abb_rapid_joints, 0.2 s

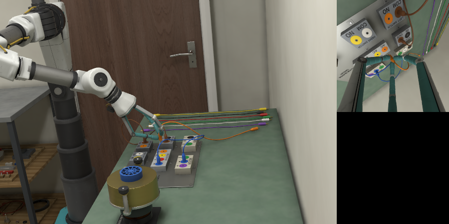R joints 93 109 -128 132 47 -28 17, 427 -457 96, 61 18 -77, 70 33 63, 11, tips 0 -16 200, 9 3 198, -10 3 198. Torso joints 461. Base. Camera 516 -1955 664, -3 95 -31, 99 0 -11
MoveAbsJ [93.1,109.4,-127.6,131.5,47.2,-27.7,17.2], vmax, fine, tool0;
g_MoveTo 10.7;
Set_thumb [0.0,-15.7,199.7];
Set_index [8.8,2.9,197.7];
Set_middle [-9.9,3.3,198.0];
Set_torso [460.9];
Set_base [0.0,0.0,0.0];

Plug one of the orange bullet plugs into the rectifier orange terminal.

MoveAbsJ [92.3,107.8,-131.6,129.0,39.8,-22.9,22.9], vmax, fine, tool0;
g_MoveTo 0.0;
Set_thumb [0.0,-15.0,199.4];
Set_index [-2.1,2.0,194.6];
Set_middle [1.2,1.7,194.6];
Set_torso [458.9];
Set_base [-0.2,0.0,0.0];
